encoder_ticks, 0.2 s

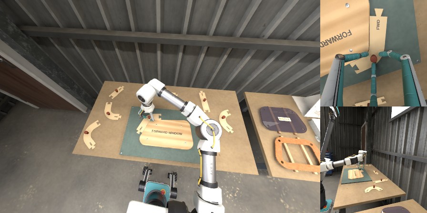R joints 119 3 -86 67 -78 98 -157, 598 145 884, -2 3 -100, 74 68 0, 37, tips 0 -25 199, 22 13 199, -21 13 200. Torso joints 145. Base. Camera 301 9 1634, 47 8 -88, 17 -99 0
3407,2088,1065,2814,1156,3163,257,37,0,-25,199,22,13,199,-21,13,200,145,0,0,2048

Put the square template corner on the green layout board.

3417,2085,1071,2806,1163,3174,254,36,0,-24,200,22,13,200,-21,13,200,145,0,0,2048
